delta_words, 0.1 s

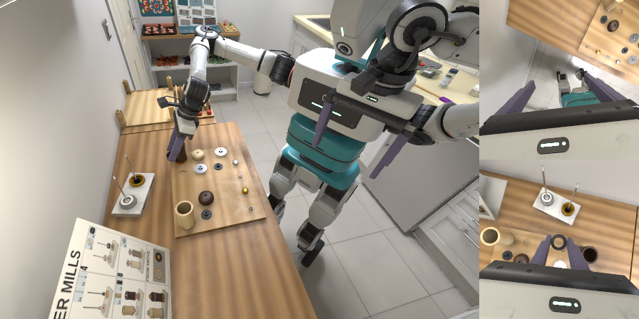R -222 555 570, -42 90 -13, -31 0 95, 41. L 250 338 354, 0 100 0, -73 0 69, 128. Base. Camera 719, 3 71 70, 100 -4 0

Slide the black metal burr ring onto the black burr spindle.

R left 46 up 24 near 2 cw 1 close 12 L right 0 B500500500
